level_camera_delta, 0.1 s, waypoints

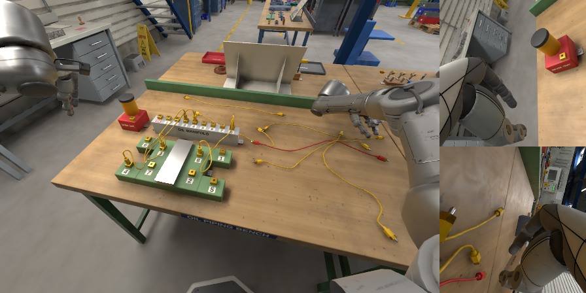R 613 466 523, 32 52 -80, 93 0 37, 16, tips 15 28 134, 17 73 135, 7 47 80, -11 43 71. L -427 281 431, -29 95 -10, 32 0 -95, 16, tips 15 -28 134, 16 -73 136, 7 -47 80, -11 -43 71. Base. Head -9 46. Camera 534, 0 72 69, 100 0 0

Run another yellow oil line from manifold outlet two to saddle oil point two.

R501535492501500500493t500503500i499498500m500501500r500500501 L500500500500500499499t500500500i500500500m500501499r500500500 B500500500 E497500
